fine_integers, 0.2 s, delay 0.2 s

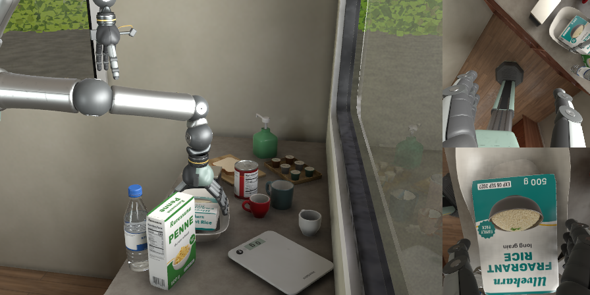R 628 -459 1025, -2 5 -100, 88 -48 -5, 126, tips 0 -88 137, 23 86 139, 0 86 139, -23 86 139. L 477 -98 1388, 0 0 -100, 0 -100 0, 126, tips 0 76 145, 23 -74 147, 0 -74 147, -23 -74 147. Camera 173 -1620 1715, 39 84 -37, 91 -42 0
62814,-45879,102498,-26519,-15742,-121,12610,0,-8789,13729,2303,8590,13908,0,8582,13922,-2303,8551,13943,47653,-9777,138761,-31392,11,31,12610,0,7574,14486,2303,-7408,14653,0,-7408,14653,-2303,-7408,14653

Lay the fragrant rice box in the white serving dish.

62803,-45829,102242,-26534,-15778,-101,12610,0,-8389,13980,2303,8290,14158,0,8232,14172,-2303,8201,14193,47657,-9749,138764,-31404,5,16,12610,0,7574,14486,2303,-7408,14653,0,-7408,14653,-2303,-7408,14653
